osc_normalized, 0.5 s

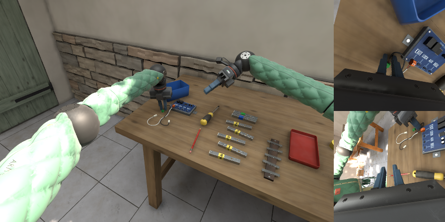R 762 -455 187, 2 84 -54, 63 -43 -65, 20. L 945 -312 15, -2 -13 -99, -51 -85 12, 13. Camera 146 -39 577, 77 -28 -57, -35 -94 0

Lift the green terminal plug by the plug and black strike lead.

[-0.001, -0.001, 0.000, 0.000, 0.000, 0.000, 0.65, 0.000, -0.002, 0.000, 0.002, 0.004, -0.002, 0.99]
